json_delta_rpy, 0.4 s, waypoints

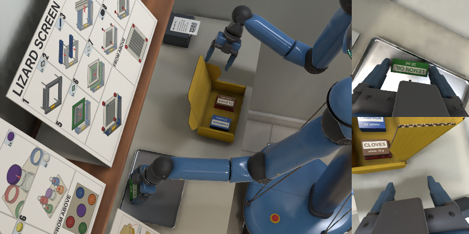R 484 -194 979, 28 43 -86, 95 0 31, 76. L 657 362 905, 48 15 -86, 30 -95 0, 93. Base. Camera 320 837 2506, 15 -44 -89, -96 -26 -3

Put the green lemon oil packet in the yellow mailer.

{"right": {"position": {"x": 0.1, "y": 0.0, "z": 0.1}}, "left": {"position": {"x": -0.2, "y": 0.2, "z": -0.4}, "grip": 0.88}}
